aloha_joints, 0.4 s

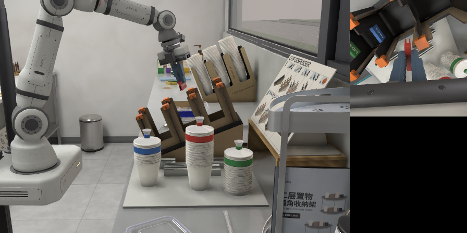R joints -26 12 95 -8 59 -39, 557 212 323, 27 1 -96, 89 -38 25, 8. Torso joints 556. Camera 602 -1214 573, -5 96 -26, 100 5 -1
[-0.449, 0.209, 1.658, -0.131, 1.027, -0.681, 0.07, 0.556]

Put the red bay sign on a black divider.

[-0.519, 0.274, 1.697, -0.199, 0.874, -0.847, 0.00, 0.556]
